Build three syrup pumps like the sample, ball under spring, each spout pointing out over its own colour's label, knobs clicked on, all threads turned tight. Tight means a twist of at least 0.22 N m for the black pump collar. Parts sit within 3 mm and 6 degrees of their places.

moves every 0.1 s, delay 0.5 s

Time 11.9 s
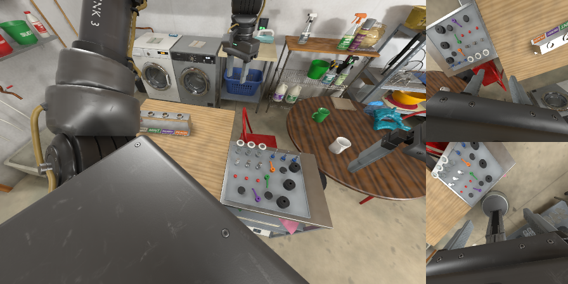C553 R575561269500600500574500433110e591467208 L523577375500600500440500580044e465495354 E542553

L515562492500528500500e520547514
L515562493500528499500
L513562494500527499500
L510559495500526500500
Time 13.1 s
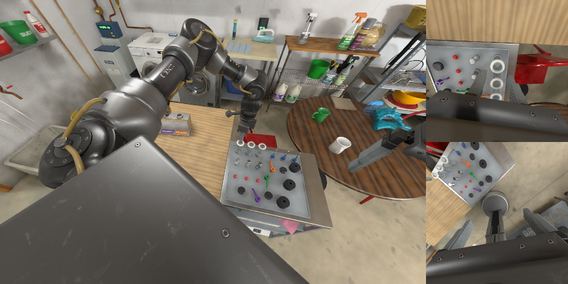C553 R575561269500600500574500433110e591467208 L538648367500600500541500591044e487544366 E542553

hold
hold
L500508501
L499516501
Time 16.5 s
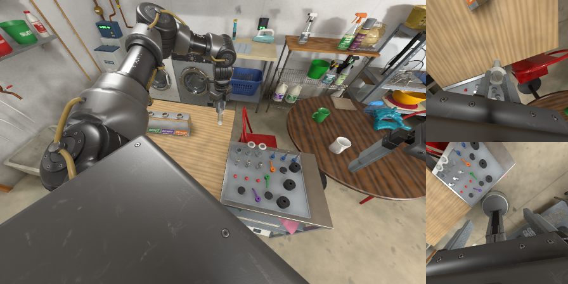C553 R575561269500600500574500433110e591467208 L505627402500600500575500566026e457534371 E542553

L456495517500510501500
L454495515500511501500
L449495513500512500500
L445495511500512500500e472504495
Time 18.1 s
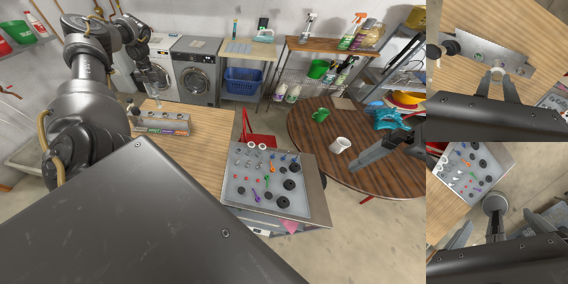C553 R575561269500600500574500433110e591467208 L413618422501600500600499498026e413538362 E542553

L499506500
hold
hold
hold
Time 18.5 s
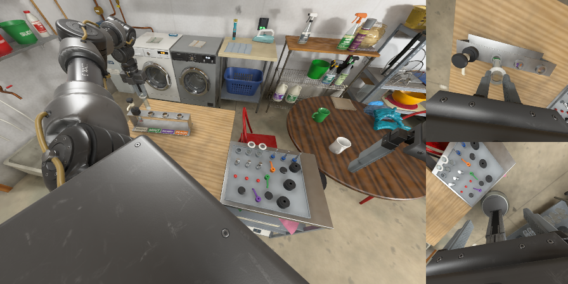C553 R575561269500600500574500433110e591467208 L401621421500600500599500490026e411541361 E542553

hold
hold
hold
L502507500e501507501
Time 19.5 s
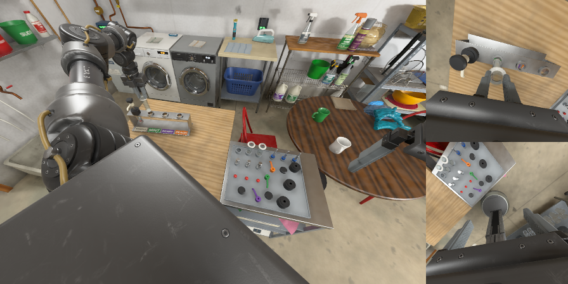C553 R575561269500600500574500433110e591467208 L401625421500600500599500490026e411544362 E542553

hold
L500500500
hold
L500501499
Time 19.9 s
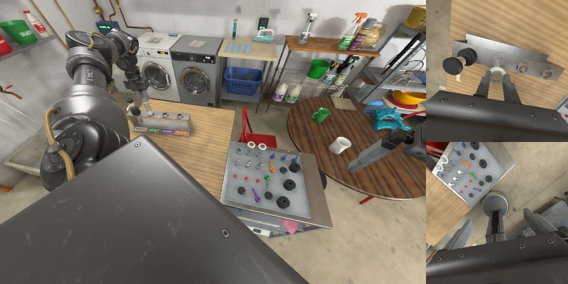C553 R575561269500600500574500433110e591467208 L401630421500600500599500490026e411546362 E542553

L500508499
L500517499
L500528500
L500534500e505522502
L500534500
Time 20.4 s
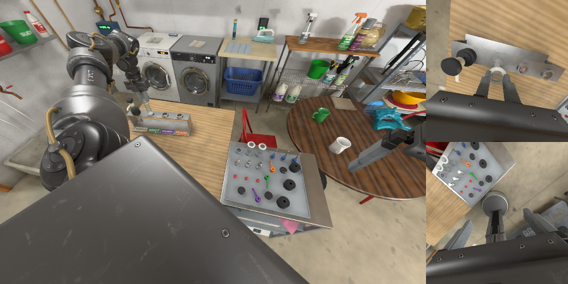C553 R575561269500600500574500433110e591467208 L401630421500600500599500490026e411547362 E542553

L500530500
L500520500
L500512499
L500505499
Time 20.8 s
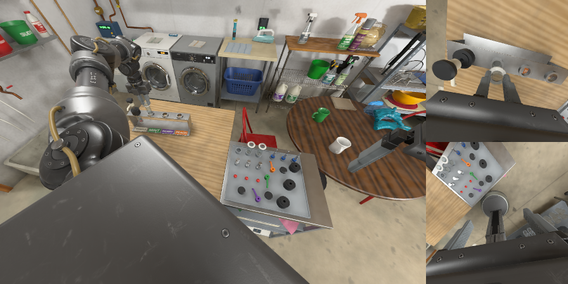C553 R575561269500600500574500433110e591467208 L401639421500600500599500490026e412553363 E542553

hold
hold
hold
L500500500500500500514
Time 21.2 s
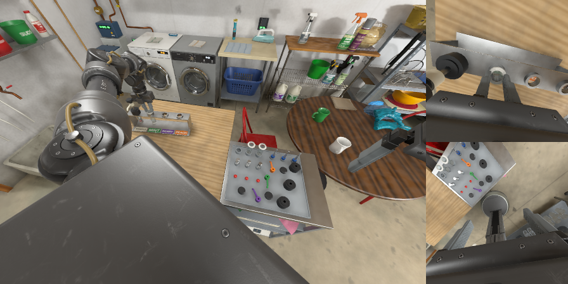C553 R575561269500600500574500433110e591467208 L401650421500600500599500490026e414559363 E542553

hold
hold
hold
hold
hold
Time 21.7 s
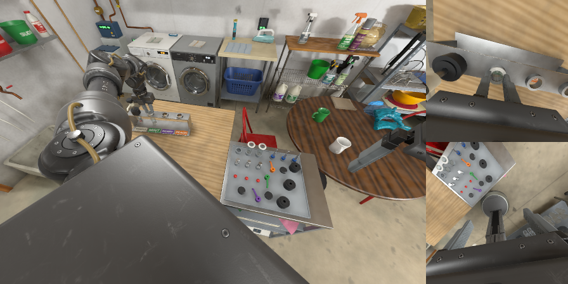C553 R575561269500600500574500433110e591467208 L401651421500600500599500490026e414559363 E542553

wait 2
L501489500500500500504
L502479499
L509474496
L519476492
L534480487
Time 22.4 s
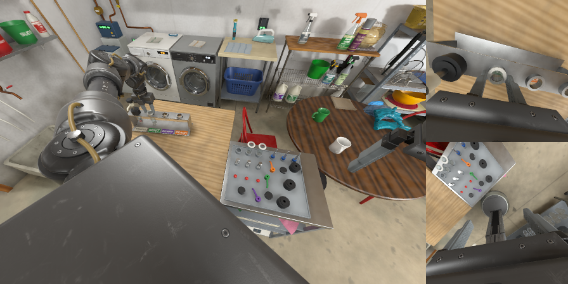C553 R575561269500600500574500433110e591467208 L401651421500600500599500490040e414559363 E542553

L545484483
L556489480
L561493478
L564497476
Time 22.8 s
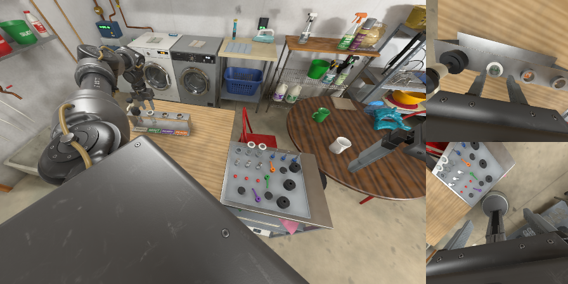C553 R575561269500600500574500433110e591467208 L405642420500600500599500490044e409553361 E542553

L564500476
L565502476e521495511
L564502476
L564501476
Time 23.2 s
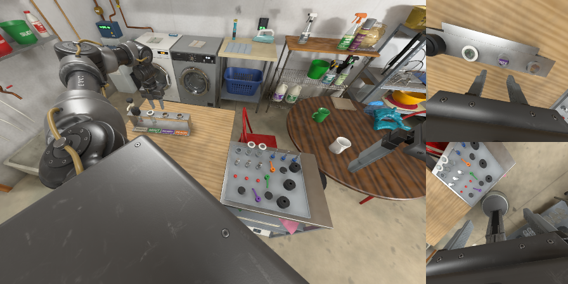C553 R575561269500600500574500433110e591467208 L427636412500600501599501490044e405550359 E542553

L564502476
L565503476e541493516
L563503476e546491515
L563501476
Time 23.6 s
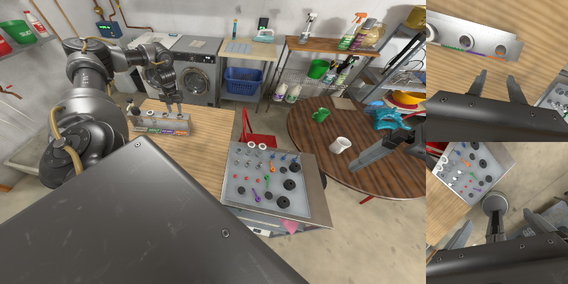C553 R575560269500600500574500433110e591467208 L454636402499600501599501490044e412548363 E542553

L563502476
L563502476
L563502476
L564502476e559497501
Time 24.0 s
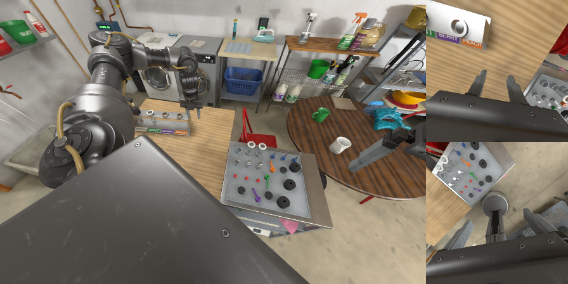C553 R575561269500600500574500433110e591467208 L480638392500600500599500490044e429547369 E542553

L562503477e562492496
L562504478e562496492
L562506477e561504488
L557510478e555510486
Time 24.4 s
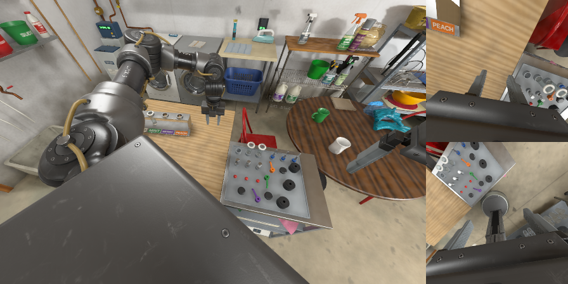C553 R575562269500600500574500433110e591467208 L507639382500600500599500490044e452548372 E542553

L551514481e550513484
L540517486e541514486
L529520489
L516520494
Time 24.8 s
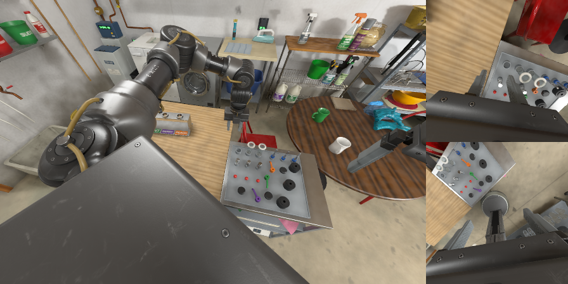C553 R575561269500600500574500433110e591467208 L533641372499600500599501490044e478546369 E542553

L506520497
L501513500
L500506500
L500502500
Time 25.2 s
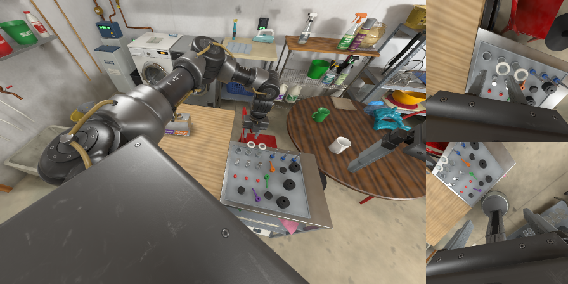C553 R575561269500600500574500433110e591467208 L551648365499600500599501490044e496552363 E542553

hold
hold
hold
hold
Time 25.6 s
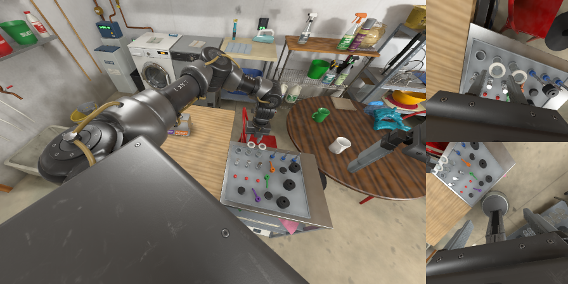C553 R575561269500600500574500433110e591467208 L553654365500600500599500490044e499556361 E542553

L500506500
L500513500
L500515500
L500512500
L500507500
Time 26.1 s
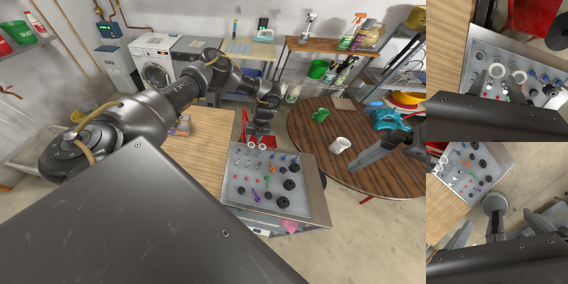C553 R575561269500600500574500433110e591467208 L553654365500600500599500490044e499557361 E542553

hold
hold
L500499500500500500478
hold
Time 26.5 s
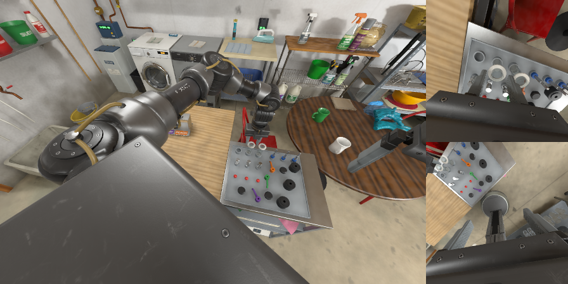C553 R575561269500600500574500433110e591467208 L553659365500600500599500490044e500560360 E542553

hold
hold
hold
hold
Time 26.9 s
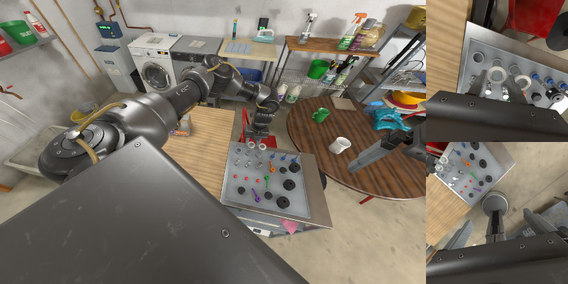C553 R575561269500600500574500433110e591467208 L553660365500600500599500490044e500561360 E542553

L500500500500500500494
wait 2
L499490500
L499480500
L498472501
L496469502
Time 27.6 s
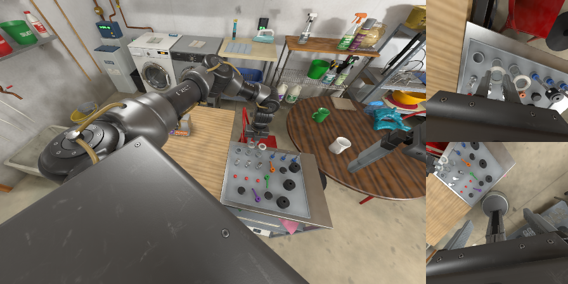C553 R575561269500600500574500433110e591467208 L553660365500600500599500490027e500561360 E542553

L491469505
L485472509
L479475513
L473477517e473481510
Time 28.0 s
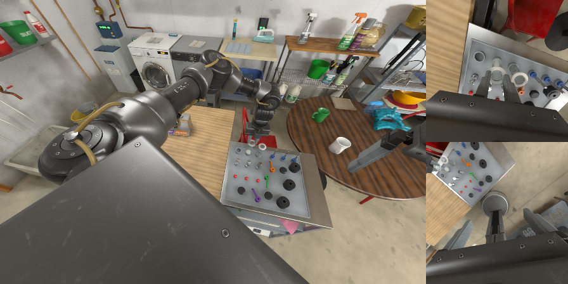C553 R575561269500600500574500433110e591467208 L553653365500600500599500490027e498556362 E542553

L466478521e466481511
L459479525e460482511
L452481528500501500500
L447483529
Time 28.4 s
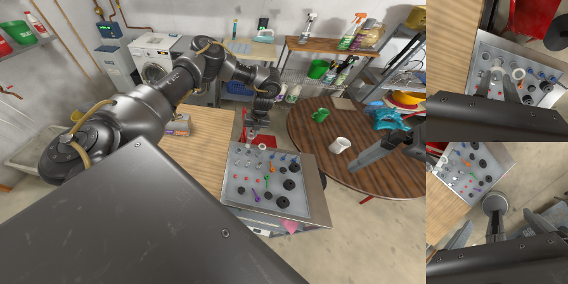C553 R575561269500600500574500433110e591467208 L547641369500600500599500490027e491548365 E542553

L445486530
L444487531
L443490529
L442491528
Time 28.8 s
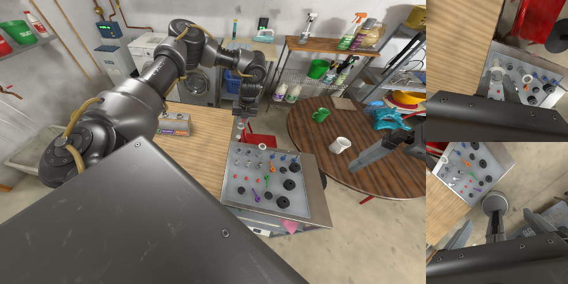C553 R575561269500600500574500433110e591467208 L530632379500600500599500489027e474540370 E542553

L441492527e456496496
L440493525e458497494
L439494524e458498492
L438495522
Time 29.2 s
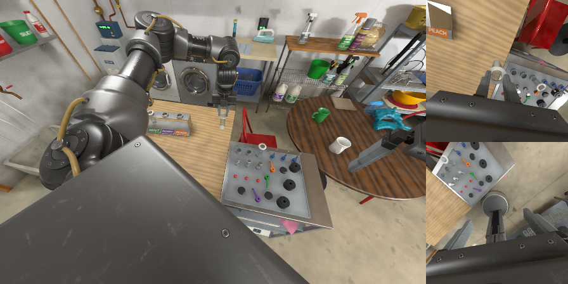C553 R575561269500600500574500433110e591467208 L507626391500600500599500489027e453538372 E542553

L437496521
L437496519
L438496518
L437496517
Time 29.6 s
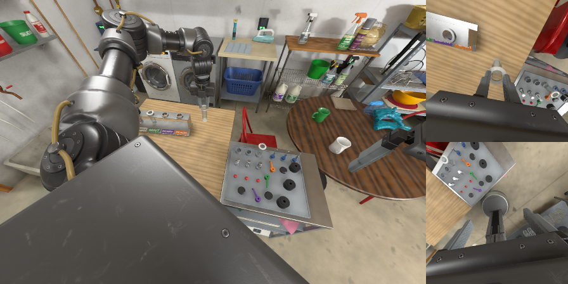C553 R575561269500600500574500433110e591467208 L482623402500600500599500489027e434537369 E542553

L439497516
L442498514
L451500512
L462503509e494501497
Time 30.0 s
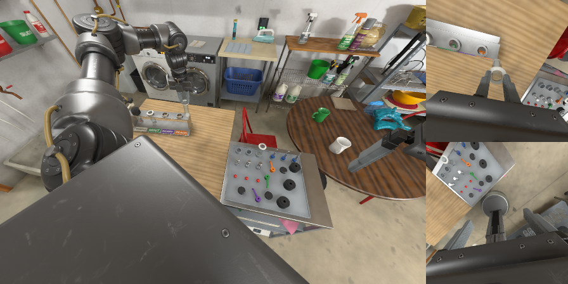C553 R575561269500600500574500433110e591467208 L455622411501600500599499489027e419538365 E542553

L477508505e498500499
L490511503
L498509501
L500505501
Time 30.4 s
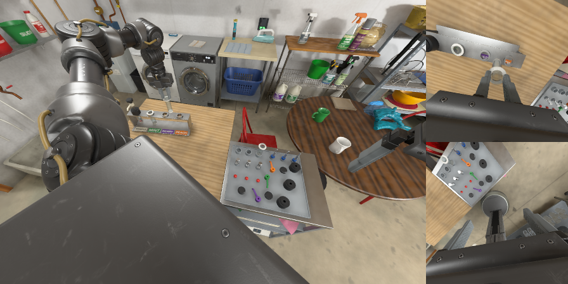C553 R575561269500600500574500433110e591467208 L431621417501600500599499489027e411541361 E542553

L500502500
hold
hold
hold
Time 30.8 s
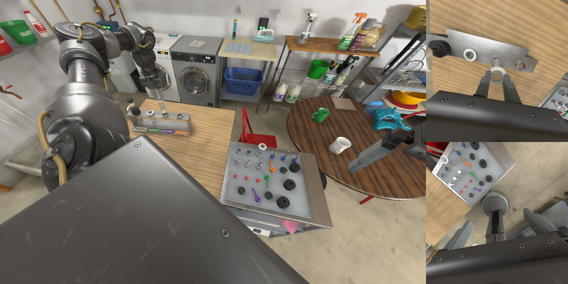C553 R575561269500600500574500433110e591467208 L425625418500600500599500489027e411541361 E542553

hold
hold
L500504499
L500509499
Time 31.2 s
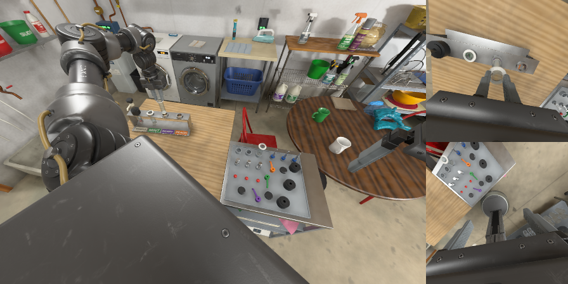C553 R575561269500600500574500433110e591467208 L424626419500600500599500489027e411542361 E542553

L500510500
L500508500
hold
hold
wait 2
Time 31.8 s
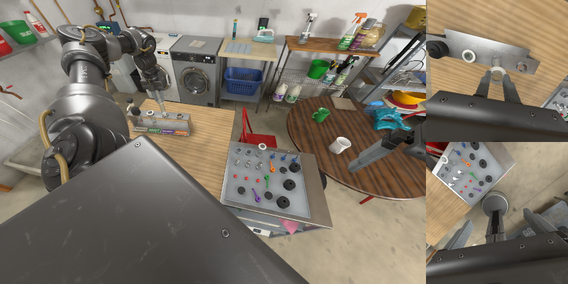C553 R575561269500600500574500433110e591467208 L424628418500600500599500489027e411543362 E542553

L500509500
L500519500
L500528500
L500533500e504518503
L500534500e504521503
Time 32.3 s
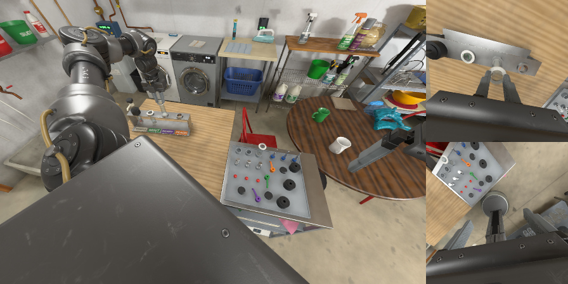C553 R575561269500600500574500433110e591467208 L424629419500600500599500489027e411543362 E542553

L500531499e504518502
L500521499e503511500
L500512500
L500505500
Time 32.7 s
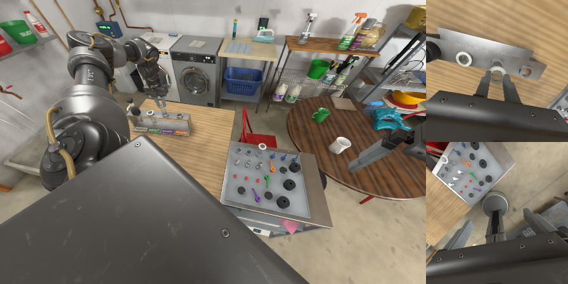C553 R575561269500600500574500433110e591467208 L425640419500600500599500489027e412548363 E542553

hold
hold
hold
L500500499500500500513
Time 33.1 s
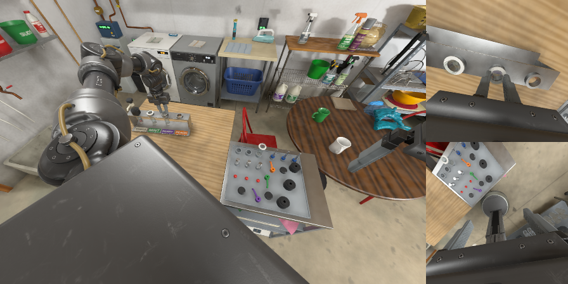C553 R575561269500600500574500433110e591467208 L425650418500600500599500489027e414554364 E542553

hold
hold
hold
hold
hold
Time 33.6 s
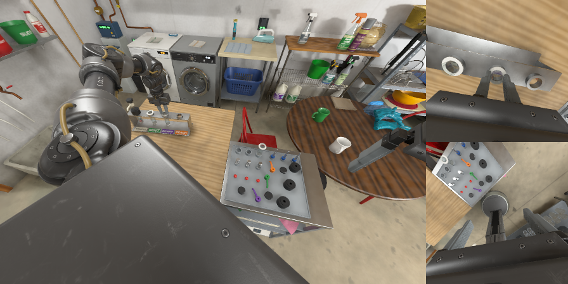C553 R575561269500600500574500433110e591467208 L425651418500600500599500489027e414554364 E542553

L500490500500500500504
L502481500
L509475497
L517476492
L530479487
L542484483
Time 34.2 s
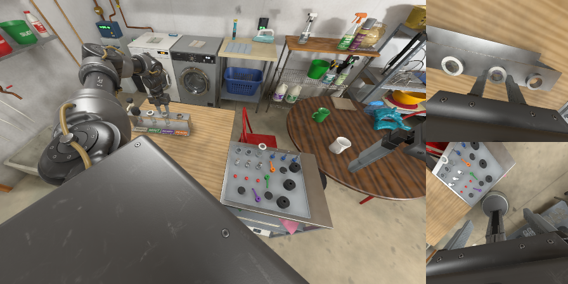C553 R575561269500600500574500433110e591467208 L424650418500600500599500489044e414553363 E542553

L552489480
L558493478
L561497476
L560499476e527495511
